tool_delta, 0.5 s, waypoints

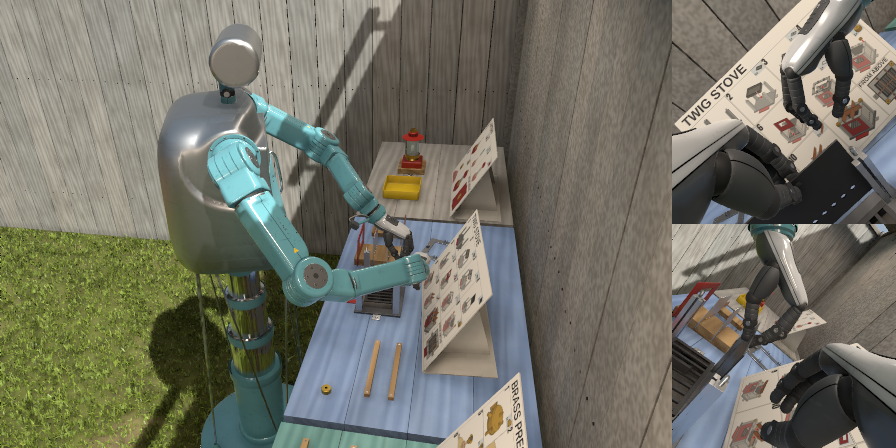R 204 932 1295, 12 94 32, 35 -34 87, 20, tips 15 29 125, 23 65 126, 6 64 126. L 158 920 1398, 10 99 -6, -96 11 25, 0, tips 15 -42 124, 24 -53 125, 6 -52 124. Base. Camera 1073, -2 50 87, 100 3 0

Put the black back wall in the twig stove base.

R501500500500500500501t500499500i500500500 L499505540500500500500t503471485i496515493m499515492 B500500500
